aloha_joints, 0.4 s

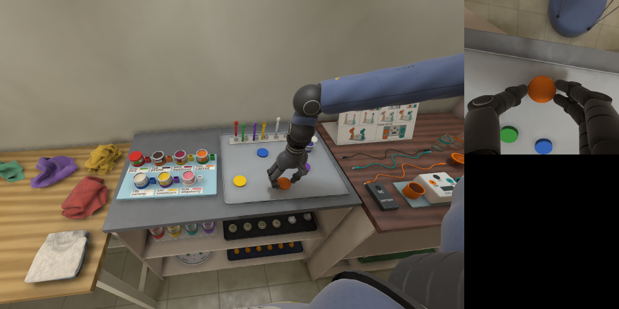R joints 105 62 -122 130 -71 -7 70, 544 -358 63, 1 1 -100, 7 100 1, 49, tips 0 -37 177, 15 34 178, -15 34 178. Torso joints 765. Base. Head -15 46. Camera 133 -30 721, 67 -18 -72, -26 -97 0
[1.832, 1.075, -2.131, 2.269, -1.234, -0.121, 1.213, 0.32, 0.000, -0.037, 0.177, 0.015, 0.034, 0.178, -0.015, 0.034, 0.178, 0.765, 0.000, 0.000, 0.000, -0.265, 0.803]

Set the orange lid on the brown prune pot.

[1.897, 0.949, -2.066, 2.258, -1.279, -0.005, 1.107, 0.22, 0.000, -0.034, 0.176, 0.015, 0.033, 0.178, -0.015, 0.032, 0.178, 0.763, 0.000, 0.000, 0.000, -0.265, 0.803]
